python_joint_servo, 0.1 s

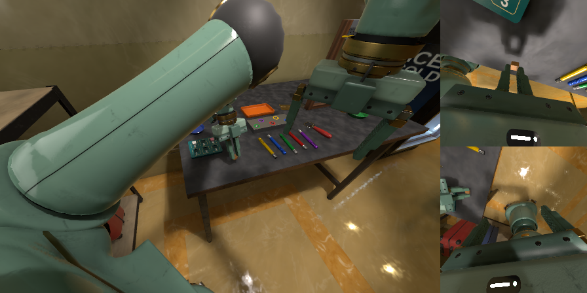R joints 134 9 -93 85 -100 116 -142, 475 13 1060, 0 0 -100, 0 -100 0, 110. L joints 134 -21 144 92 -87 -91 41, 528 215 847, -17 -40 -90, 90 -43 2, 15. Torso joints 202. Camera 196 47 1239, 59 42 -69, 58 -82 0
right.servo_j([2.342, 0.149, -1.615, 1.480, -1.742, 2.025, -2.478])
right.gripper.move(0.110)
left.servo_j([2.331, -0.366, 2.511, 1.611, -1.518, -1.581, 0.713])
left.gripper.move(0.015)
torso.move(0.202)

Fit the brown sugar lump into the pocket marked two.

right.servo_j([2.347, 0.149, -1.613, 1.479, -1.741, 2.029, -2.480])
left.servo_j([2.346, -0.280, 2.473, 1.587, -1.593, -1.624, 0.656])
left.gripper.move(0.000)
torso.move(0.200)
